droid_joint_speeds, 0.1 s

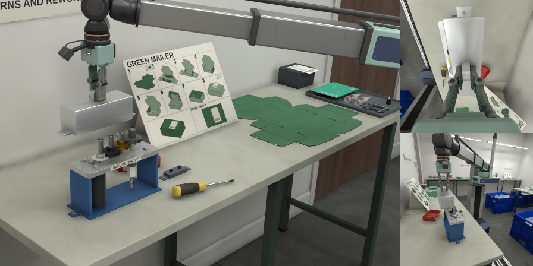R joints 45 96 256 256 0 -96 136, 739 -678 1066, 0 0 -100, 0 -100 0, 13. Torso joints 704. Camera 1678 520 1581, -69 -62 -38, -68 73 5

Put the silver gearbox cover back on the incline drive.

[-0.05, -0.02, -0.045, -0.044, 0.00, 0.02, 0.05, 1.00, 0.000]
